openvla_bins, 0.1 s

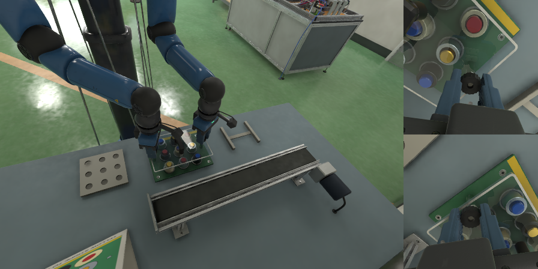R -170 57 638, -12 63 76, 6 -76 64, 26. L 4 13 702, -12 63 76, 58 -58 57, 26. Base. Camera 614, 12 -64 -76

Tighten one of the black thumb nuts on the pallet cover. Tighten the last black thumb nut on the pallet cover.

128 128 128 127 130 130 55 128 128 128 128 129 130 53 128 128 128
